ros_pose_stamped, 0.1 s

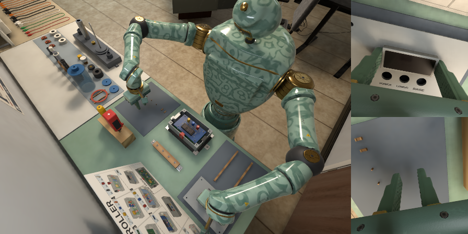R 535 -237 971, 0 -1 -100, 100 0 0, 25. L 640 285 892, 0 0 -100, 0 -100 0, 79. Base. Camera 739 198 1616, -36 -35 -86, -70 72 0
right_pose: {position: {x: 0.5349, y: -0.2371, z: 0.9707}, orientation: {x: 0.707, y: 0.707, z: -0.002, w: 0.002}}
right_gripper: {position: 0.0253}
left_pose: {position: {x: 0.6395, y: 0.2849, z: 0.8918}, orientation: {x: -1.000, y: 0.002, z: -0.002, w: 0.001}}
left_gripper: {position: 0.0792}
base: {forward: 0.0000, left: 0.0000, turn_left: 0.000}

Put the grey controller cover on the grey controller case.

right_pose: {position: {x: 0.5344, y: -0.2379, z: 0.9711}, orientation: {x: 0.707, y: 0.707, z: -0.002, w: 0.002}}
right_gripper: {position: 0.0259}
left_pose: {position: {x: 0.6392, y: 0.2851, z: 0.9190}, orientation: {x: -1.000, y: 0.002, z: -0.002, w: 0.001}}
left_gripper: {position: 0.0692}
base: {forward: 0.0001, left: 0.0001, turn_left: 0.000}
